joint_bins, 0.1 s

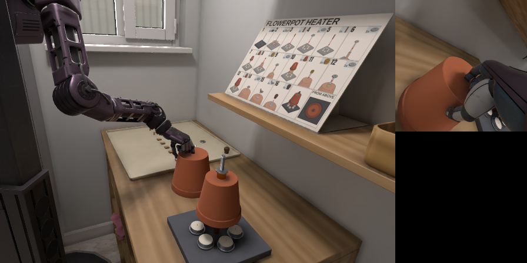R joints -32 15 31 94 -21 -62 87, 140 -513 907, -1 -17 -99, -10 -98 17, 29, tips 13 12 104, 12 71 105, 5 37 62, -9 34 55, -18 33 50. Torso joints 916. Base. Camera -659 -603 1319, 93 5 -37, 7 -100 5

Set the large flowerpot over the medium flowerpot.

128 128 128 128 128 128 128 41 129 130 127 128 127 127 128 128 127 128 128 127 128 128 127 128 128 128 128
